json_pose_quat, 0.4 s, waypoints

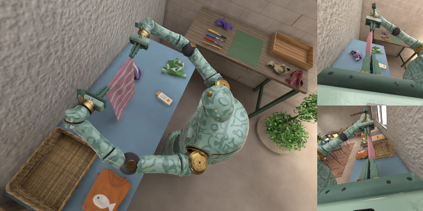R 625 -122 472, 0 96 -27, 100 0 -1, 4. L 626 133 475, -1 -97 -26, -100 0 0, 4. Base. Camera 295 417 1148, 8 -43 -90, -90 -42 12
{"right": {"position": [0.625, -0.122, 0.472], "rotation": [0.430, -0.565, -0.561, -0.426], "gripper": 0.004}, "left": {"position": [0.626, 0.133, 0.475], "rotation": [0.433, 0.561, -0.561, 0.428], "gripper": 0.004}, "base": [0.000, 0.000, 0.000]}

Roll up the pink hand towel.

{"right": {"gripper": 0.001}, "left": {"position": [0.625, 0.134, 0.475], "gripper": 0.000}}
